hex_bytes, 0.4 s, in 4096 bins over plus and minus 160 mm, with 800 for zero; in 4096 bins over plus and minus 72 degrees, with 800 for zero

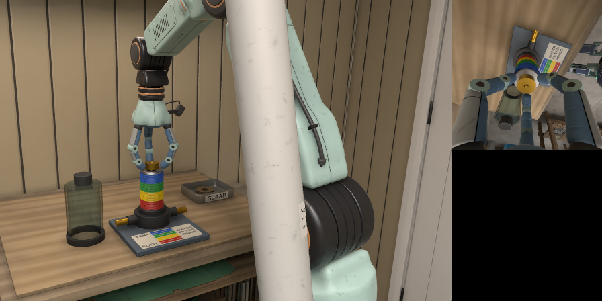R -167 276 967, 0 100 1, 33 1 -94, 42, tips 0 -29 147, 25 14 146, -25 14 147. Base. Camera 1275, 1 24 97, 100 -4 0

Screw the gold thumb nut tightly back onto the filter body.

7FC8018027FF8007D1C1A80085280A7CE7DA80483F7DA7FF800800800
